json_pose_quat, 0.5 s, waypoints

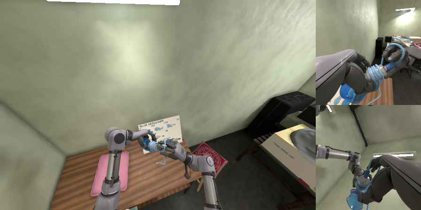R 537 21 462, 21 96 -17, 0 17 99, 76, tips 15 4 124, 25 94 125, 5 96 125, -11 40 66, -27 38 59. L 567 81 456, -19 -57 -80, -85 50 -16, 36, tips 15 -19 124, 23 -75 125, 5 -64 126, -12 -43 55, -28 -40 50. Base. Head 6 40. Camera 245 9 1028, 76 8 -64, 10 -99 0
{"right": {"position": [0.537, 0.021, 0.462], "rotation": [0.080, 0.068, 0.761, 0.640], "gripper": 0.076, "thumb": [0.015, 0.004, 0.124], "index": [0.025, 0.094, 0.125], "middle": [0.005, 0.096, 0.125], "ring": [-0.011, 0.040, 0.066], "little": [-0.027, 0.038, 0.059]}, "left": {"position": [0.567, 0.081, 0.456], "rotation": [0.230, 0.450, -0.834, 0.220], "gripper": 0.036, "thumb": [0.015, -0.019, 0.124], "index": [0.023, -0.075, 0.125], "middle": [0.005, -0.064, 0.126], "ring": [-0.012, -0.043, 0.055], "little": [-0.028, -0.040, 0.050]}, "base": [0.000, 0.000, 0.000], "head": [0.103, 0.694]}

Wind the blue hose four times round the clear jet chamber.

{"right": {"position": [0.538, 0.022, 0.456], "rotation": [0.081, 0.067, 0.744, 0.659], "gripper": 0.088, "thumb": [0.015, -0.004, 0.124], "index": [0.025, 0.097, 0.125], "middle": [0.005, 0.102, 0.125], "ring": [-0.012, 0.040, 0.066]}, "left": {"gripper": 0.021, "thumb": [0.016, -0.032, 0.122], "index": [0.022, -0.066, 0.124], "middle": [0.005, -0.057, 0.123], "ring": [-0.012, -0.044, 0.055], "little": [-0.027, -0.040, 0.051]}, "head": [0.101, 0.694]}
